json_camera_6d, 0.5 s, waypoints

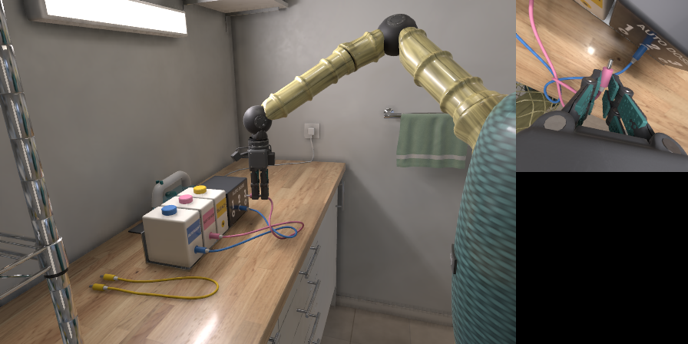R 7 66 1087, 3 96 28, 12 -29 95, 14. Base. Camera 502, -5 -96 -29
{"arm": {"position": [0.007, 0.066, 1.087], "rotation": [-0.993, 0.000, 0.120, 0.115, -0.287, 0.951], "gripper": 0.014}, "base": [0.000, 0.000, 0.000]}

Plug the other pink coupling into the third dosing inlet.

{"arm": {"position": [0.017, 0.095, 1.200], "rotation": [-0.939, -0.073, 0.336, 0.343, -0.290, 0.894], "gripper": 0.000}, "base": [0.001, 0.000, 0.000]}
